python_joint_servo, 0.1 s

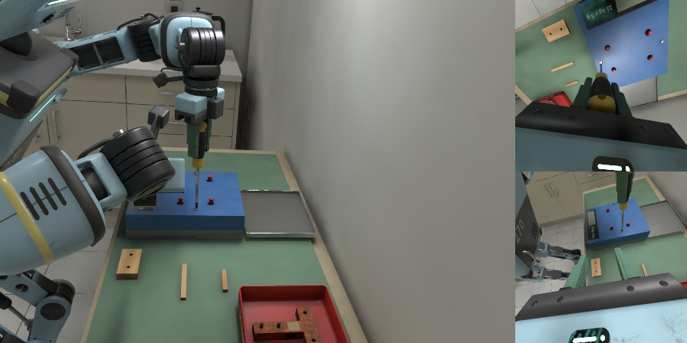R joints 100 81 -55 116 -41 72 -58, 414 -264 1040, 1 82 -57, 100 0 2, 48. L joints 140 -5 -90 68 -71 96 40, 497 -89 1033, 0 0 -100, 55 84 0, 33. Torso joints 358. Base. Camera 468 -926 1393, 17 88 -43, 99 -14 9
right.servo_j([1.744, 1.415, -0.958, 2.021, -0.718, 1.254, -1.009])
right.gripper.move(0.048)
left.servo_j([2.447, -0.084, -1.572, 1.179, -1.243, 1.676, 0.698])
left.gripper.move(0.033)
torso.move(0.358)
base.move(0.000, 0.000, 0.000)

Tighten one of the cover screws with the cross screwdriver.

right.servo_j([1.742, 1.415, -0.959, 2.022, -0.718, 1.253, -1.012])
left.servo_j([2.478, -0.083, -1.622, 1.181, -1.193, 1.642, 1.190])
left.gripper.move(0.000)
